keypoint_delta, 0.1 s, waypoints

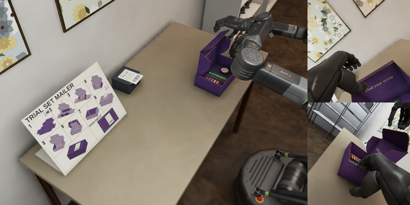R 480 1017 1318, -31 90 -32, -61 -44 -65, 60, tips 15 9 124, 21 85 126, 4 84 125, -13 84 122, -27 87 110. L 341 796 1229, -37 89 27, 71 46 -53, 50, tips 15 -14 125, 21 -79 126, 4 -80 125, -12 -79 122, -27 -82 109. Base. Camera 1089, 0 73 69, 100 0 0

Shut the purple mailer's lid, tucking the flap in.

R499507498502498501507505506t500499500i500499499m500494500r500500500 L452478551558503457554545459t500499500i500500500r500500500l500499500 B500500500
